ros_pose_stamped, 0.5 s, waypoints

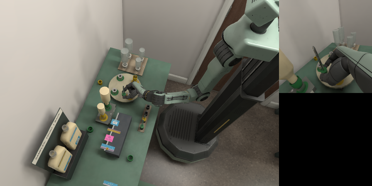R 574 149 107, 71 27 -65, 36 -93 0, 10, tips 19 34 148, 21 73 150, 9 54 75, -14 52 67. Base. Camera 375 775 1361, 7 -46 -88, -97 -25 5
pose: {position: {x: 0.5741, y: 0.1495, z: 0.1065}, orientation: {x: -0.894, y: -0.164, z: -0.410, w: 0.076}}
gripper: {position: 0.0104}
thumb: {thumb_x: 0.0191, thumb_y: 0.0340, thumb_z: 0.1483}
index: {index_x: 0.0210, index_y: 0.0729, index_z: 0.1503}
middle: {middle_x: 0.0085, middle_y: 0.0541, middle_z: 0.0754}
ring: {ring_x: -0.0142, ring_y: 0.0521, ring_z: 0.0674}
base: {forward: 0.0000, left: 0.0000, turn_left: 0.000}

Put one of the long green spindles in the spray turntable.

pose: {position: {x: 0.6468, y: 0.1173, z: 0.1066}, orientation: {x: -0.897, y: -0.139, z: -0.414, w: 0.064}}
gripper: {position: 0.0000}
thumb: {thumb_x: 0.0214, thumb_y: 0.0496, thumb_z: 0.1443}
index: {index_x: 0.0241, index_y: 0.0589, index_z: 0.1450}
middle: {middle_x: 0.0084, middle_y: 0.0536, middle_z: 0.0761}
ring: {ring_x: -0.0143, ring_y: 0.0522, ring_z: 0.0674}
base: {forward: 0.0001, left: 0.0000, turn_left: 0.000}
